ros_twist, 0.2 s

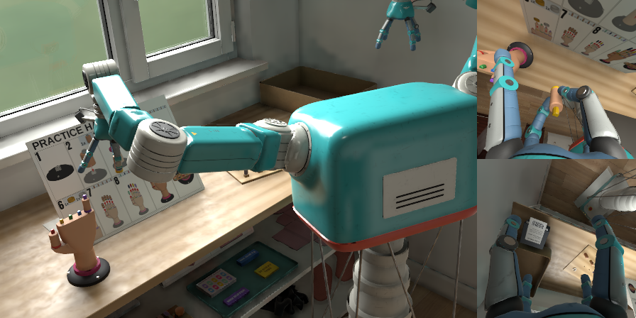R 437 -324 328, 0 0 -100, 0 100 0, 126, tips 0 -73 123, 72 0 123, 0 72 123, -72 0 123. L 223 601 228, 0 0 -100, 100 -3 0, 12, tips 0 12 122, 85 0 118, 0 -14 122, -75 0 122. Base. Camera -936 692 797, 84 -28 -46, -35 -93 -7

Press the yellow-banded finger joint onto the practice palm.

right_twist: {linear: {x: 0.000, y: 0.000, z: 0.000}, angular: {x: 0.00, y: 0.00, z: 0.00}}
right_gripper: {position: 0.126}
right_thumb: {thumb_x: 0.000, thumb_y: 0.000, thumb_z: 0.000}
right_index: {index_x: 0.000, index_y: 0.000, index_z: 0.000}
right_middle: {middle_x: 0.000, middle_y: 0.000, middle_z: 0.000}
right_ring: {ring_x: 0.000, ring_y: 0.000, ring_z: 0.000}
left_twist: {linear: {x: -0.116, y: 0.194, z: 0.043}, angular: {x: 0.03, y: -0.02, z: 0.05}}
left_gripper: {position: 0.000}
left_thumb: {thumb_x: 0.000, thumb_y: 0.000, thumb_z: 0.000}
left_index: {index_x: 0.000, index_y: 0.000, index_z: 0.000}
left_middle: {middle_x: 0.000, middle_y: 0.000, middle_z: 0.000}
left_ring: {ring_x: 0.000, ring_y: 0.000, ring_z: 0.000}
cmd_vel: {linear: {x: 0.000, y: 0.000}, angular: {z: 0.00}}
